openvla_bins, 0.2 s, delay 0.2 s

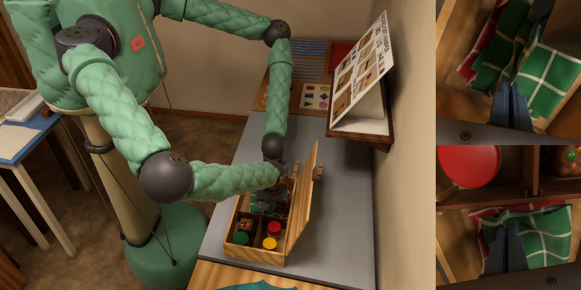R 203 237 1343, 11 68 73, -99 -2 16, 3. L 216 175 1414, 7 82 57, -100 6 4, 3. Base. Camera 1129, -10 -75 -65

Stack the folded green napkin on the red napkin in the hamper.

128 129 128 127 128 128 11 128 128 128 128 128 128 3 128 128 128
